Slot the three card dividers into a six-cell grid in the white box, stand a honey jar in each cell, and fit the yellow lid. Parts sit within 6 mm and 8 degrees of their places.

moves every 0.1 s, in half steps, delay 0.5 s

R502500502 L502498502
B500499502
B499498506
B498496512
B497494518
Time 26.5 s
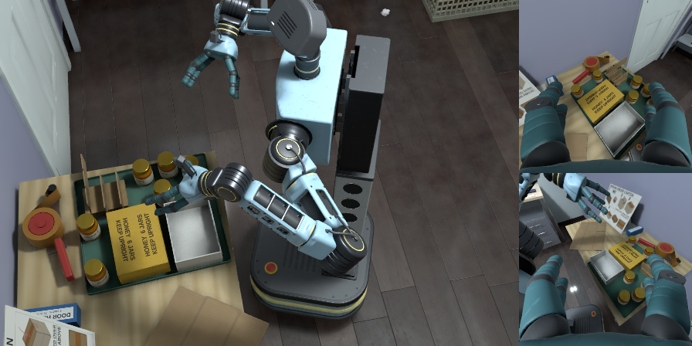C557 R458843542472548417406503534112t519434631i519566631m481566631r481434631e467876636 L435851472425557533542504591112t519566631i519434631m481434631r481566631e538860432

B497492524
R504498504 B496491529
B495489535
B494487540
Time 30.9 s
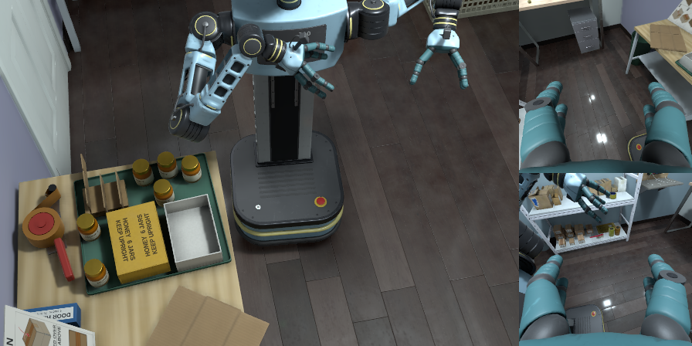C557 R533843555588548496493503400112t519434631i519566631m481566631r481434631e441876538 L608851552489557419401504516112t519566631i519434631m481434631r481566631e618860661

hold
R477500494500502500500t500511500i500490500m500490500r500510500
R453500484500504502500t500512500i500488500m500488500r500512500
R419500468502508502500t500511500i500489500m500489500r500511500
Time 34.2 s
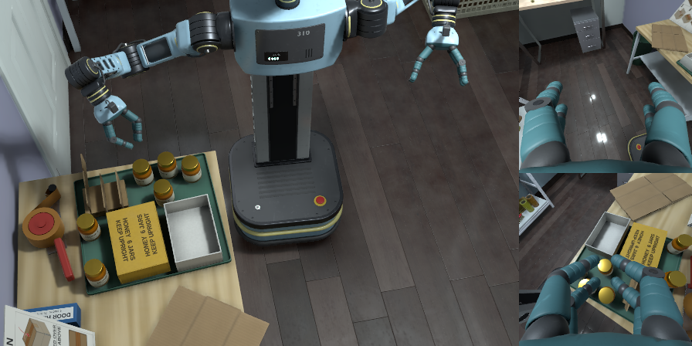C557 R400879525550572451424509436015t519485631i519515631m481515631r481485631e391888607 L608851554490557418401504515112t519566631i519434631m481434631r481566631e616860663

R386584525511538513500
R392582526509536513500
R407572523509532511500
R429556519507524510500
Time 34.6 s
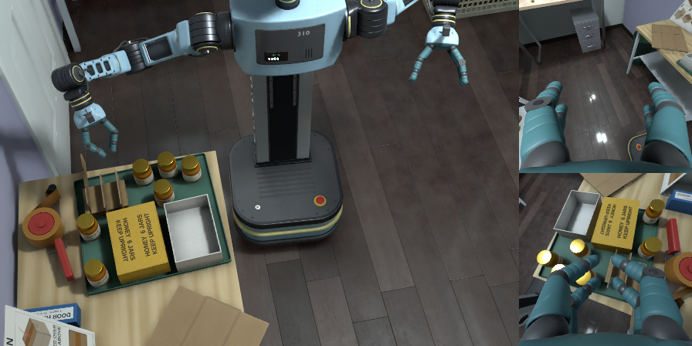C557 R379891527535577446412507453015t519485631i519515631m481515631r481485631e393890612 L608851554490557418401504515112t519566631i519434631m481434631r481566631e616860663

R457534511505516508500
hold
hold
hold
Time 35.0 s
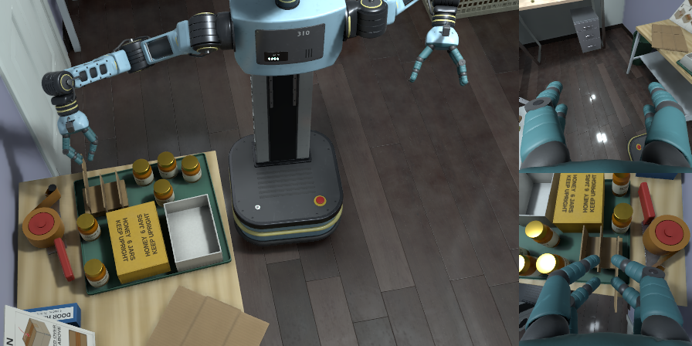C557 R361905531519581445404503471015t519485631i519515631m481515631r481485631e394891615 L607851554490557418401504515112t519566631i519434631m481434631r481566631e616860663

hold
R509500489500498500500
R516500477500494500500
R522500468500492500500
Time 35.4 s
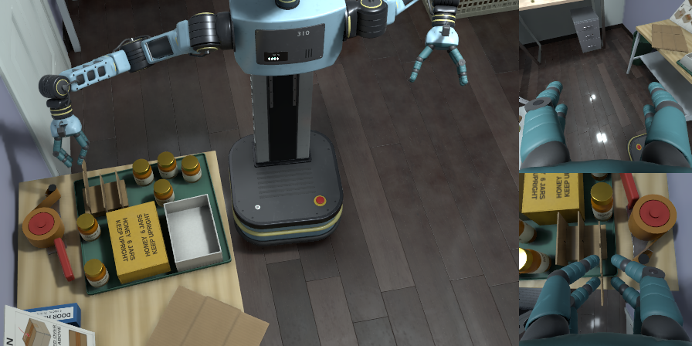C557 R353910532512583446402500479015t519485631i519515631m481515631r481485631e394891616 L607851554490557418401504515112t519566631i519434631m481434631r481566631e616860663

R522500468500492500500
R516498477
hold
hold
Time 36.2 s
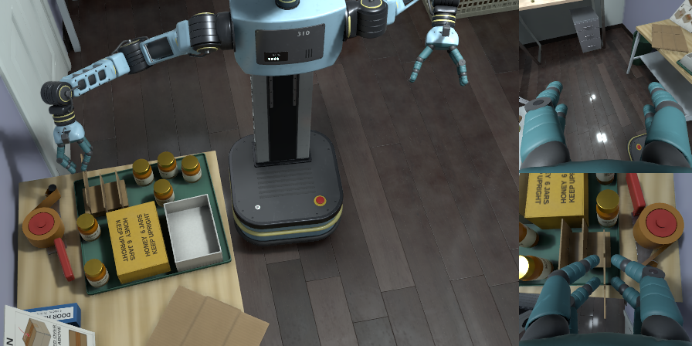C557 R357911527514583447403500475015t519485631i519515631m481515631r481485631e393890613 L608851554490557418401504515112t519566631i519434631m481434631r481566631e616860663

R504550500
R504556502
R502554500
R502550500
R502544500
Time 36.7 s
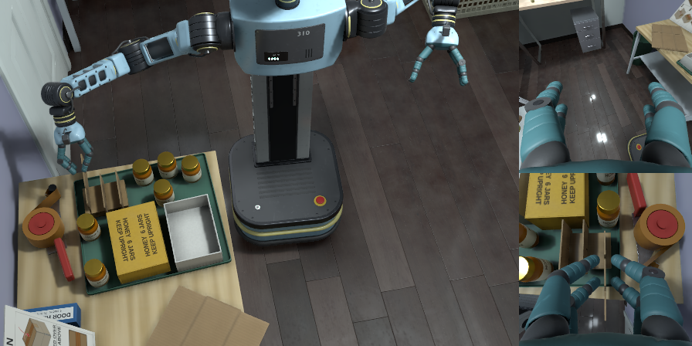C557 R357912527514583446403500475015t519485631i519515631m481515631r481485631e393890613 L608851554490557418401504515112t519566631i519434631m481434631r481566631e616860663

R502538500
R500526502
hold
hold
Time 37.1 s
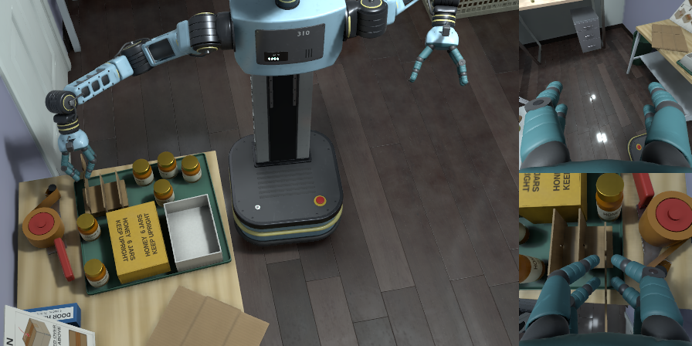C557 R357921527514583447403500475015t519485631i519515631m481515631r481485631e395893614 L608851554490557418401504515112t519566631i519434631m481434631r481566631e616860663

hold
hold
Rt500505500i500494500m500494500r500506500
R502500500
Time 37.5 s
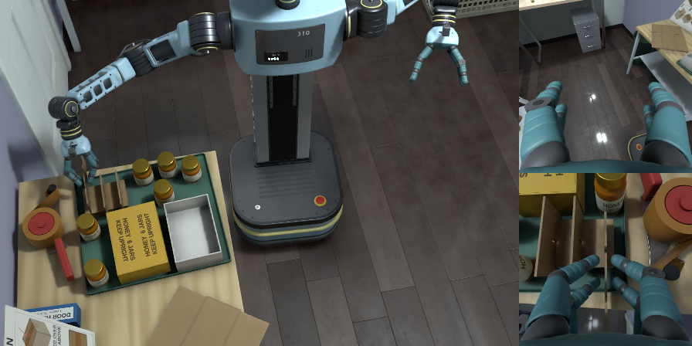C557 R358927527514583447403500475015t519485631i519515631m481515631r481485631e396894615 L608851554490557418401504515112t519566631i519434631m481434631r481566631e616860663

R502502500t500505500i500494500m500494500r500506500
Rt500505500i500494500m500494500r500506500
R500500500t500505500i500494500m500494500r500506500
R500498500t500505500m500497500
Rt500503498i500494497m500493497r500506497
R500494500t500507496i500487493m500487493r500512493
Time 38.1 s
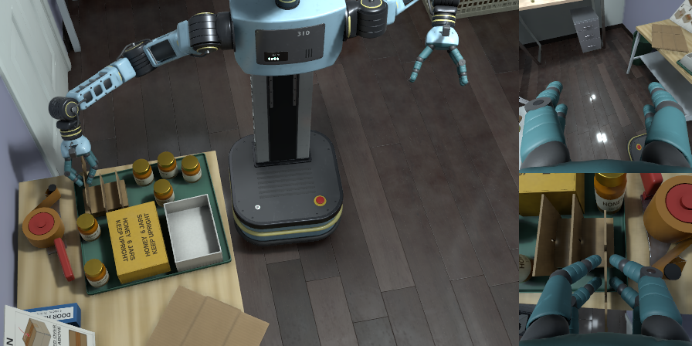C557 R357927527514583447403500475008t519488631i519512631m481512631r481488631e396894615 L608851554490557418401504515112t519566631i519434631m481434631r481566631e616860663

R500476500t500510494i500482490m500482490r500517490
R500454500i500484491m500484491
R502420500
R506396498
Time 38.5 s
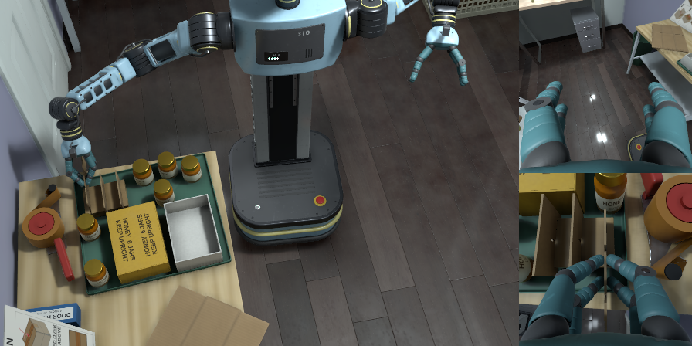C557 R358927527514583446403500475000t519492632i519508632m481508632r481492632e397895615 L608851554490557418401504515112t519566631i519434631m481434631r481566631e616860663

R529394486500498500500t500507497r500516492
R556410472500494500500
R587444457500490500500e495496482
R606472446498488500500
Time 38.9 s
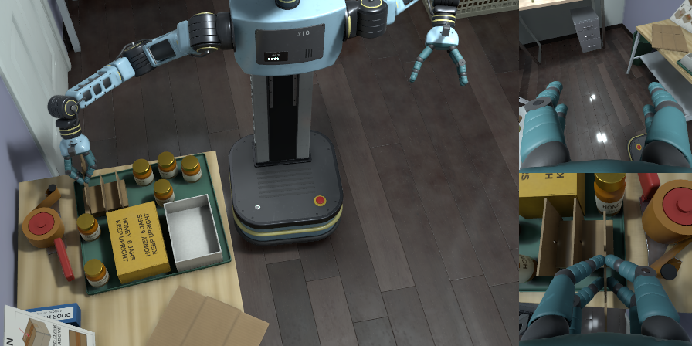C557 R357924527514583446403500475000t519495630i519504630m481507631r481493631e396894615 L607851554490557418401504515112t519566631i519434631m481434631r481566631e616860663

R618494441498488500500
R622502439498488500500
R624504437498486500500
R624504437500486498500
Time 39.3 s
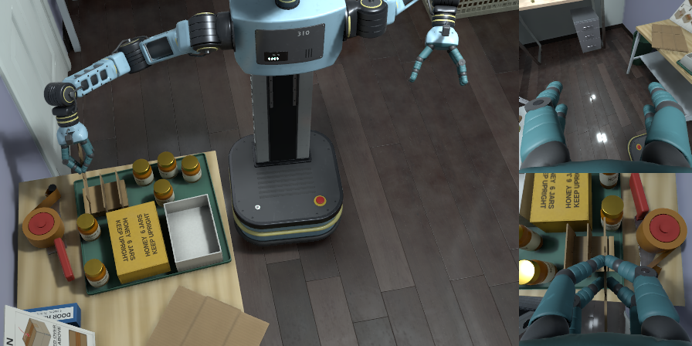C557 R361908525514583447403500474000t519494630i519505630m481507631r481493631e393889614 L607851554490557418401504515112t519566631i519434631m481434631r481566631e616860663

R626504438500486498500
R626504438498486498500
R626504438498486498500
R624504437498486498500
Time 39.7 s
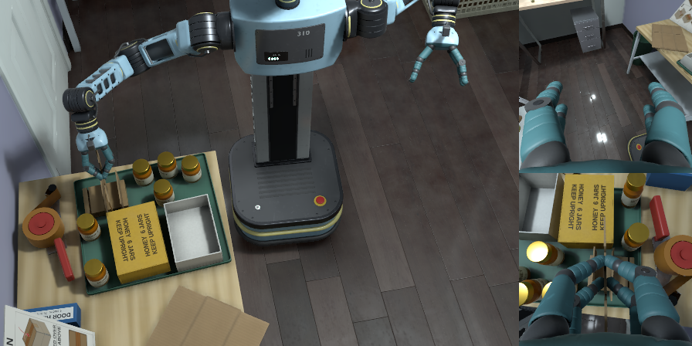C557 R379905515517583447405499468000t519494630i519505630m481507631r481493631e392890611 L608851554490557418401504515112t519566631i519434631m481434631r481566631e616860663

R624504437498486498500
R624504438498486500500
R618504443498488500500e488430421
R606504448498490500500e510478419
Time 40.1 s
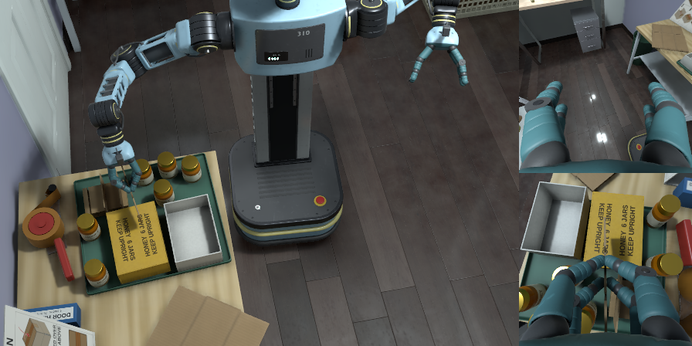C557 R399906505520584449408499461000t519494630i519505630m481507631r481493631e390887604 L608851554490557418401504515112t519566631i519434631m481434631r481566631e616860663

R589502455498492498500e528526426
R573500460498492498500
R550500474
hold
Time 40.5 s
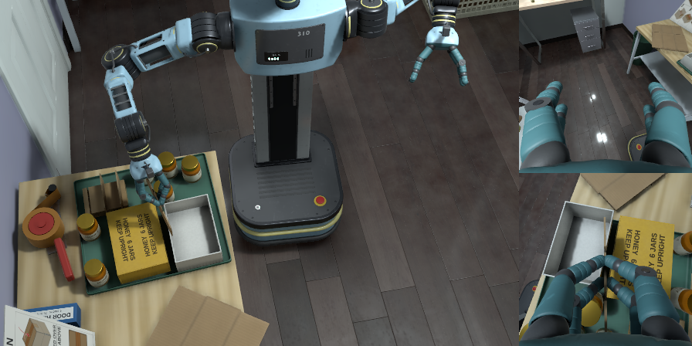C557 R420906494524583450411499454000t519494630i519505630m481507631r481493631e386877593 L608851554491557418401504515112t519566631i519434631m481434631r481566631e616860663

hold
R504498500
hold
hold
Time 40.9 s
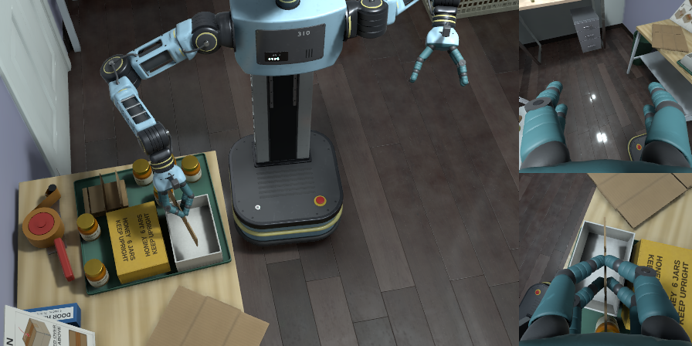C557 R436907487526583452413499450000t519494630i519505630m481507631r481493631e389876581 L608851553490557419401504515112t519566631i519434631m481434631r481566631e616860663

hold
hold
hold
R498498504
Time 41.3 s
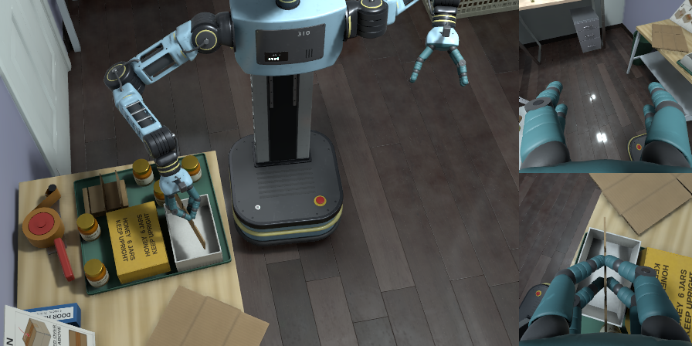C557 R439907485527583451414498449000t519494630i519505630m481507631r481493631e391879578 L608851554490557418401504515112t519566631i519434631m481434631r481566631e616860663

hold
hold
R500498502
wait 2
R500502502500506500500
R500504502500514500500t500505497i500490495m500488494r500512494
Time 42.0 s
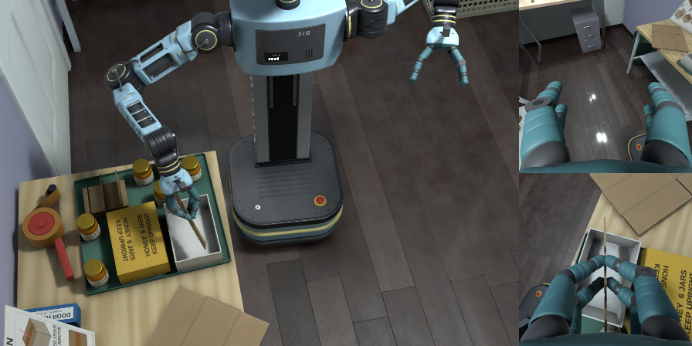C557 R439907485527583451414498449000t519494630i519505630m481507631r481493631e391878578 L608851553490557418401504515112t519566631i519434631m481434631r481566631e616860663

R502510504500526500500t500503498i500493497m500491496r500509496
R502512504500534500500t500501500i500497499m500493497r500507497
R502516504500542500500t500501500i500498500m500495498r500506498
R502516502500544500500t500501500i500499500m500496498r500505498
R502518502498546500500r500504498
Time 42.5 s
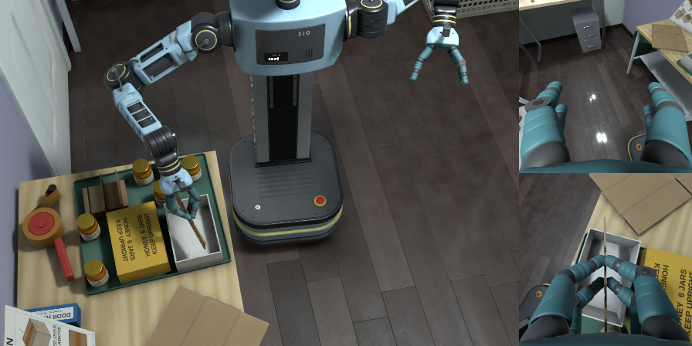C557 R439907485526583451413499451000t519495630i519504629m481507631r481493631e391879578 L608851553490557419401504515112t519566631i519434631m481434631r481566631e616860663

R502516502498546500500t500501499i500499499m500497498r500503498
R504518504500544500500t500501500m500497499r500503499
R502516504500540500500i500499500r500503499
R502522502500528500500i500499500
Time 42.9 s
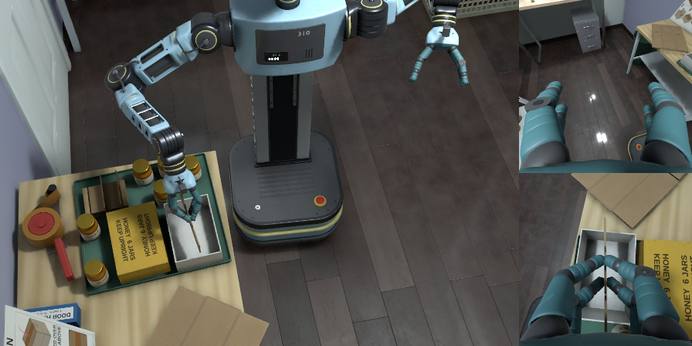C557 R440910485517583447405499468000t519492631i519505630m481508631r481492631e391880578 L608851553490557419401504515112t519566631i519434631m481434631r481566631e616860663

R502528502t500501500m500497499r500503499
R500534502500500500500
R500536502500488500500i500499500
R498542502500476500500t500500499r500502499
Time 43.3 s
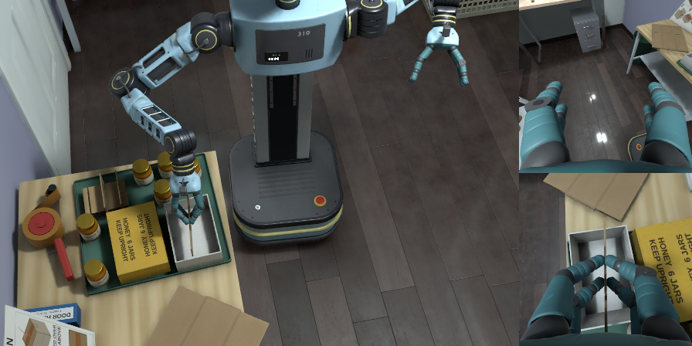C557 R440913485503583444400499493000t519492631i519506630m481508631r481492631e394883576 L608851553490557419401504515112t519566631i519434631m481434631r481566631e616860663

R498546502500466500500
R496546502500464500500i500499499
R498540502498466500500
R498534502500476500500t500501500m500498499r500503499
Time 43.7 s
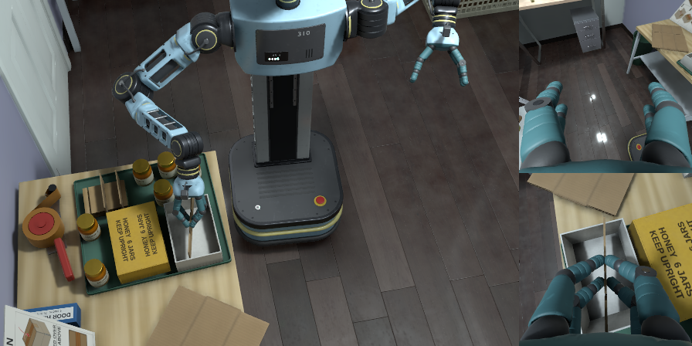C557 R440917485499583444400499501000t519492631i519506631m481508631r481492631e396886575 L608851553490557419401504515112t519566631i519434631m481434631r481566631e616860663

R498526502
R498518502
hold
R498506500500500500500
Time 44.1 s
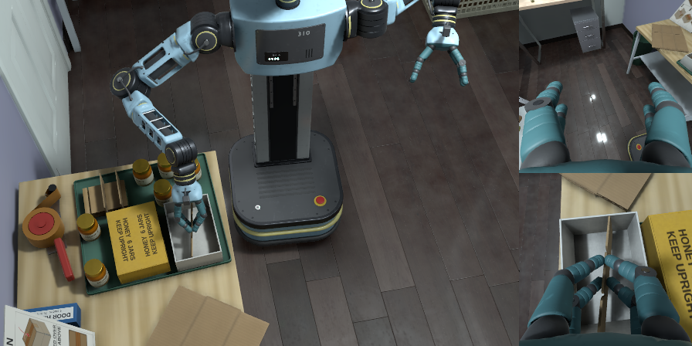C557 R440925485508583445401499483000t519492630i519506631m481508631r481491631e394885579 L608851554490557418401504515112t519566631i519434631m481434631r481566631e616860663

R498506500
Rr500503499
hold
R498500500500500500500
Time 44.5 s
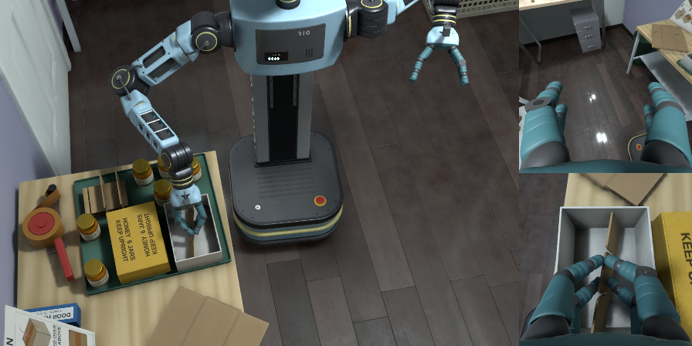C557 R440928485513583446403499475000t519491631i519506630m481508631r481491632e393884580 L608851554490557418401504515112t519566631i519434631m481434631r481566631e616860663

hold
hold
hold
hold
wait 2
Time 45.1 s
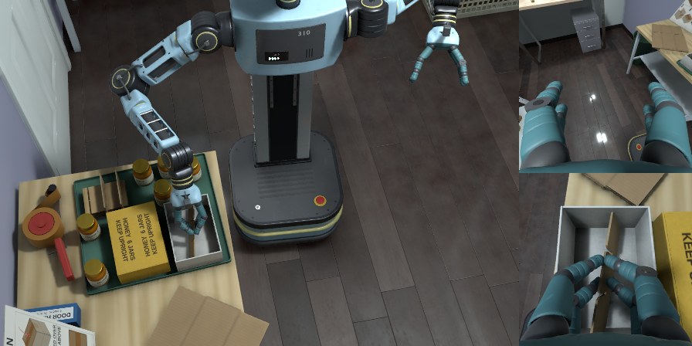C557 R440929485513583445403498475000t519491631i519506630m481508631r481491632e393884580 L608851554490557418401504515112t519566631i519434631m481434631r481566631e616860663

hold
Rm500499500r500502499
Rt500501500r500501500
Rt500499500i500501500m500501500r500499500
Rt500496500i500504500m500504500r500496500
Rt500494500i500507500m500506500r500493500
Rt500494500i500507501m500506500
Rt500497500r500497500
Rm500502500r500499499
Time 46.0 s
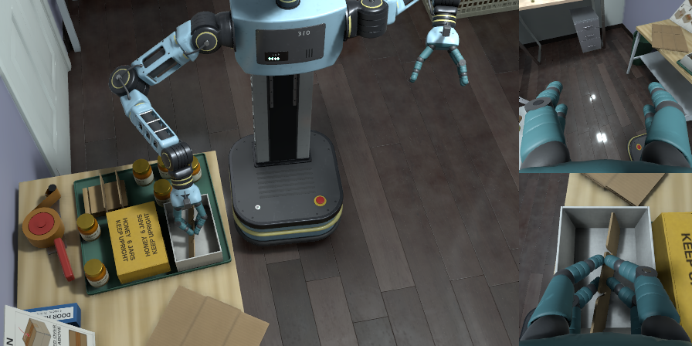C557 R440928485513583445403498475000t519491631i519506630m481509631r481491632e393884580 L608851554490557418401504515112t519566631i519434631m481434631r481566631e616860663

Ri500502500
R500498502r500500499
hold
hold
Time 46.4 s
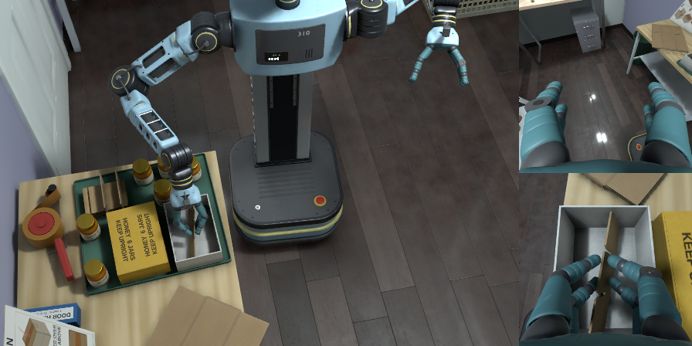C557 R440929485513583445403499475010t519486631i519512631m481513631r481485632e393884580 L608851553490557419401504515112t519566631i519434631m481434631r481566631e616860663

hold
hold
hold
hold
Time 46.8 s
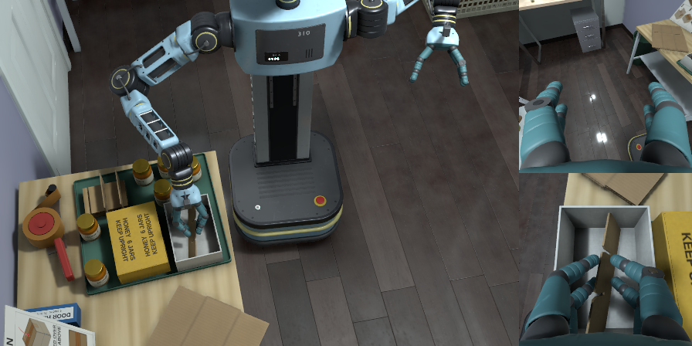C557 R440929485513583445403499475014t519484631i519515631m481515631r481484631e393884580 L608851553490557418401504515112t519566631i519434631m481434631r481566631e616860663

hold
R496500500
R492500499
R490498499
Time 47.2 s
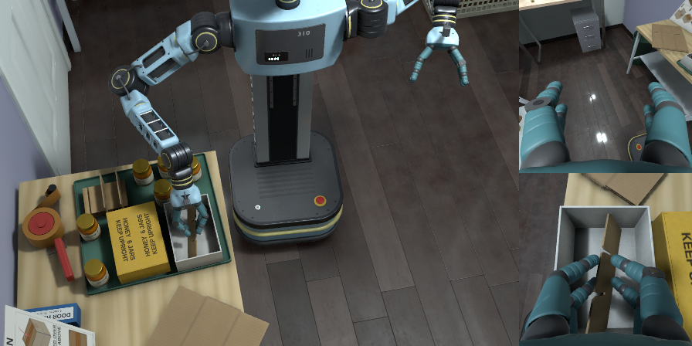C557 R440929485513583445403499475014t519484631i519515631m481515631r481484631e393884580 L608851553490557418401504515112t519566631i519434631m481434631r481566631e616860663

R488496499500502500500
R488496499502506500500
R488498501502512498500
R490500501502518498500
R490504503502522498500
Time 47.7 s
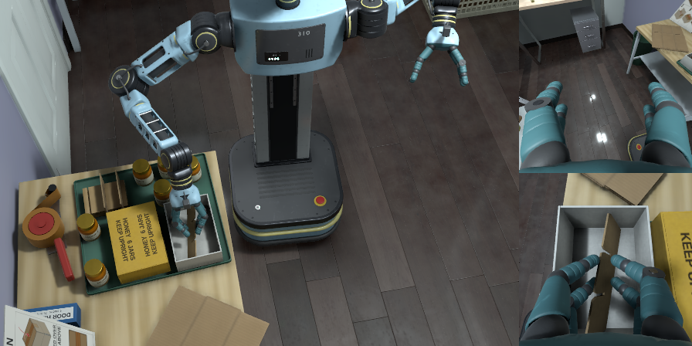C557 R439929485513583445403499475014t519484631i519515631m481515631r481484631e393884580 L608851553490557418401504515112t519566631i519434631m481434631r481566631e616860663

R490504503502522500500
R492504503500520500500
hold
hold
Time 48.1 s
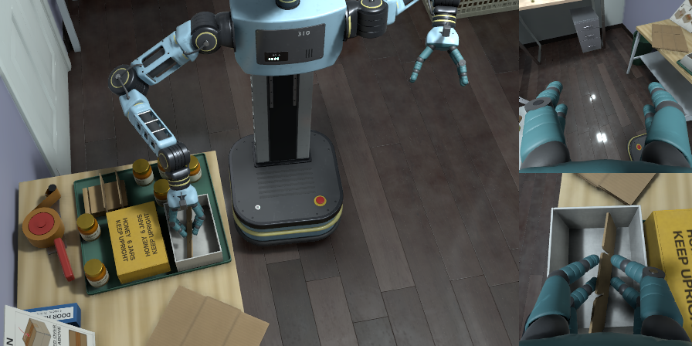C557 R437928485511583446402499479014t519484631i519515631m481515631r481484631e392884580 L608851553490557418401504515112t519566631i519434631m481434631r481566631e616860663

R500500502500502500500
hold
hold
R494498502t500505500i500495500m500495500r500504500
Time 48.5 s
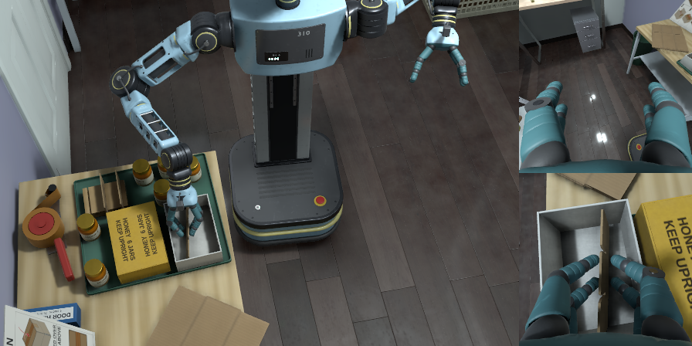C557 R436929485505584445400500491014t519484631i519515631m481515631r481484631e393885580 L608851553490557419401504515112t519566631i519434631m481434631r481566631e616860663

R490496503
Rt500505500i500495500m500494500r500504500
R496500502t500505500i500495500m500494500r500504500
R498500500t500505500i500495500m500494500r500504500
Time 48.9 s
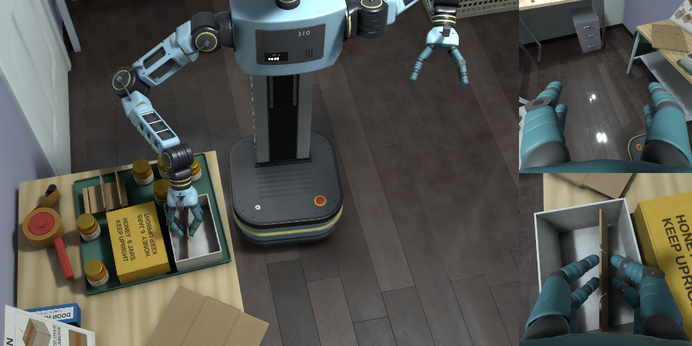C557 R436929485504583445400500492014t519484631i519515631m481515631r481484631e393885580 L608851553490557418401504515112t519566631i519434631m481434631r481566631e616860663

Rt500505500i500495500m500495500r500504500
R500498502t499500500i500500499m500499500r500504500
Rt500503498i500495497m500495497r500504498
Rt500507496i500488494m500488494r500510495
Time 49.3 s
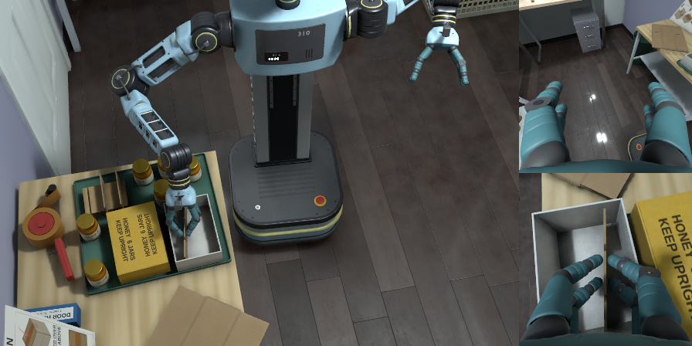C557 R434929485504583445400500492004t519490631i519510631m481510631r481488631e393885581 L608851553490557418401504515112t519566631i519434631m481434631r481566631e616860663

Rt500511495i500483492m500483491r500515493
Ri500483492r500515492
hold
R500494500r500514493
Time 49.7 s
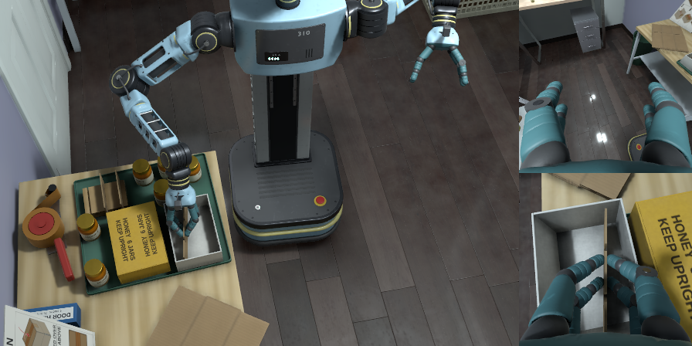C557 R434929485504583445400500492001t519492632i519509632m481508632r481491631e393885581 L608851554490557418401504515112t519566631i519434631m481434631r481566631e616860663

R500488500
R500486502
hold
R498494502
hold
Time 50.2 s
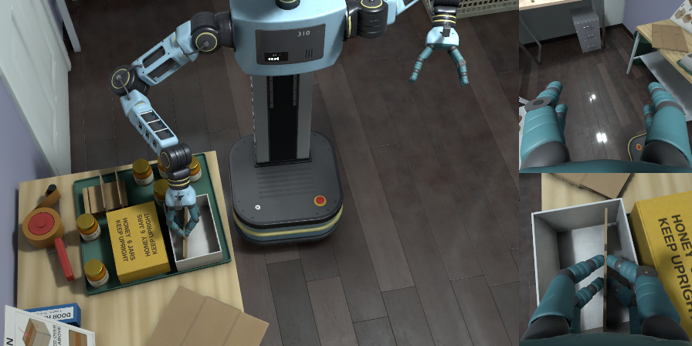C557 R434929485504583445400500492000t519493631i519507631m481506631r481492630e393885581 L608851553490557419401504515112t519566631i519434631m481434631r481566631e616860663

hold
hold
R504500502500494500500t500509496i500487494m500486493r500512494
R512500503500488502500t500506497i500490496m500490495r500509496
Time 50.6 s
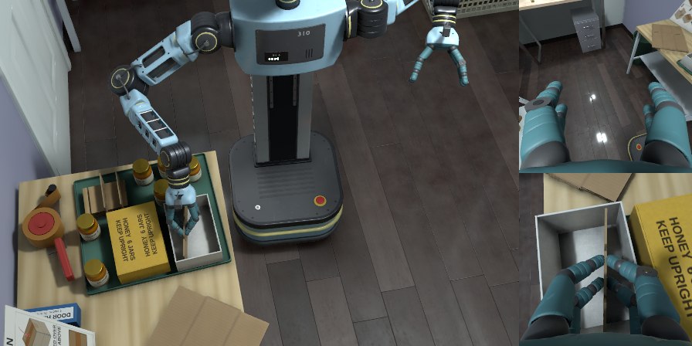C557 R435928485504584445400500492000t519493631i519507631m481506631r481492630e393884580 L608851553490557418401504515112t519566631i519434631m481434631r481566631e616860663

R518502503500480502500t500505498i500493497m500492496r500506497
R524502504500474502500t500504499i500494498m500494498r500505498
R522504504498474502500t500503499i500495498m500495498r500504498
R518504505498478502500t500503499i500496499m500497499r500503499
R512506503500486502500t500502499i500497499
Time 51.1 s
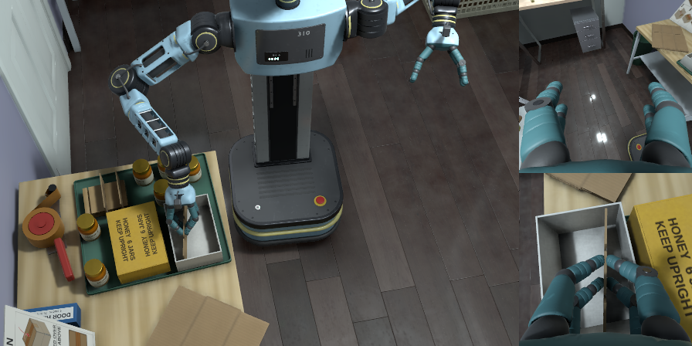C557 R434927485504584445400500492000t519493631i519507631m481506631r481492630e392884580 L608851553490557418401504515112t519566631i519434631m481434631r481566631e616860663

R506508502m500497499r500502499
hold
Ri500497499m500498499
R500502502t500502499
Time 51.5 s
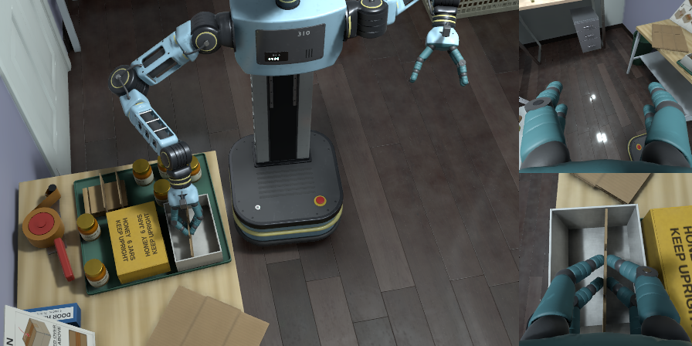C557 R438928485510584446402498479000t519493631i519508631m481506631r481491631e392884580 L608851553490557418401504515112t519566631i519434631m481434631r481566631e616860663

Rr500502499
Rt500501500
Ri500498499
hold
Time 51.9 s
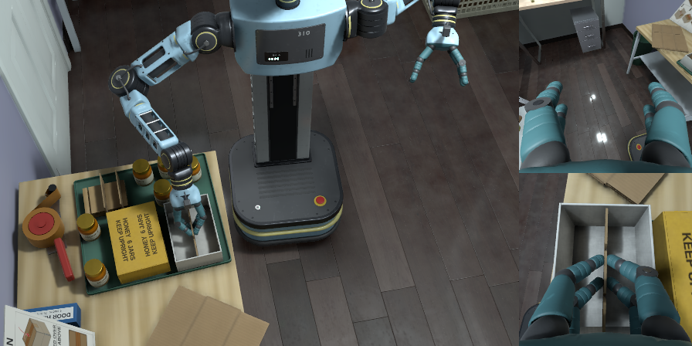C557 R440929485513584447404498473000t519492631i519508631m481507631r481490631e393884580 L608851553490557418401504515112t519566631i519434631m481434631r481566631e616860663

Rm500499499
Rt500501500i500499500m500499500r500501500
Rt500499500i500501500m500501500r500499500
Rt500497500i500503500m500503500r500496500
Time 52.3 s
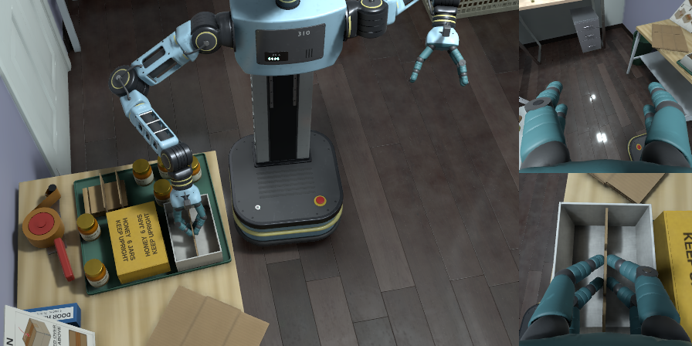C557 R440929485513584447404498473000t519492631i519508631m481507631r481490631e393884580 L608851554490557418401504515112t519566631i519434631m481434631r481566631e616860663

Rt500494500i500505500m500505500r500494500
Rt500494500i500506500m500508500r500494500
Rm500506500r500498500
hold
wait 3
